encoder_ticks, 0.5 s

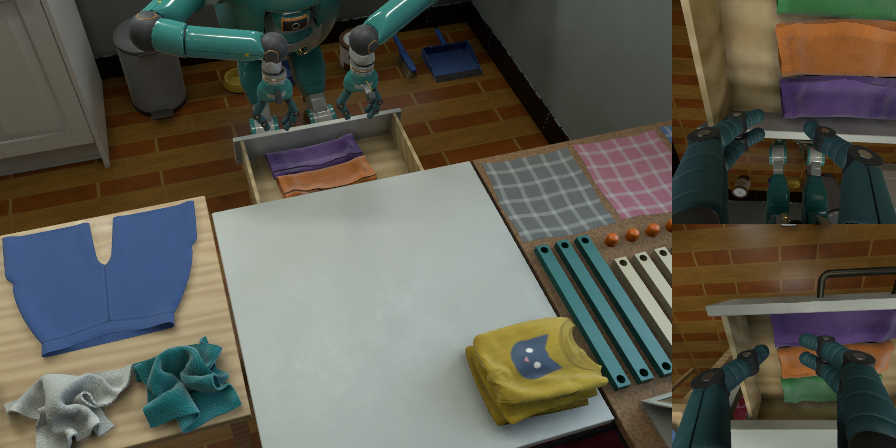R joints 122 64 -79 109 96 -88 -18, 504 -133 819, 4 -3 -100, 0 100 -3, 33, tips 0 -25 145, 12 24 147, -12 25 147. L joints 140 56 -102 100 -70 74 -23, 519 91 819, 0 0 -100, 0 -100 0, 43, tips 0 31 145, 12 -29 147, -12 -29 146. Torso joints 308. Base. Camera 1729 -359 1993, -58 19 -79, 28 96 2
3439,2777,1148,3289,3142,1050,1846,33,0,-25,145,12,24,147,-12,25,147,3636,2690,886,3187,1250,2887,1784,43,0,31,145,12,-29,147,-12,-29,146,308,0,0,2048

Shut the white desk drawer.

3481,2781,1092,3496,3005,1020,2064,14,0,-16,145,12,14,147,-12,15,147,3638,2691,887,3187,1251,2889,1784,43,0,30,145,12,-29,146,-12,-29,146,306,0,0,2048
